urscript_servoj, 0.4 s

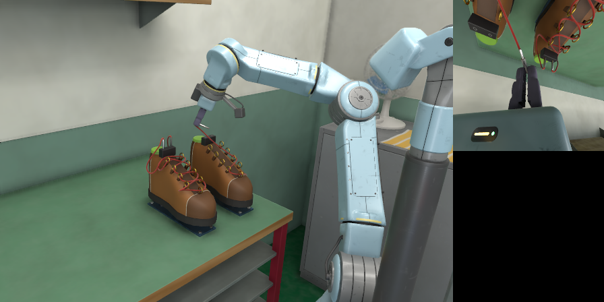R joints -124 -34 -80 85 -74 92 -28, 556 36 266, 43 8 -90, -60 77 -22, 5. Torso joints 340. Base. Camera -193 708 563, 64 -68 -36, -71 -70 5
servoj([-2.1726, -0.6017, -1.3970, 1.4749, -1.2983, 1.6101, -0.4907])
rq_move(239)
set_torso([0.340])
set_base([0.000, 0.000, 0.0000])

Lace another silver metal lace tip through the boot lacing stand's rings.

servoj([-2.1108, -0.7838, -1.1934, 1.7168, -1.3616, 1.4237, -0.9605])
rq_move(255)
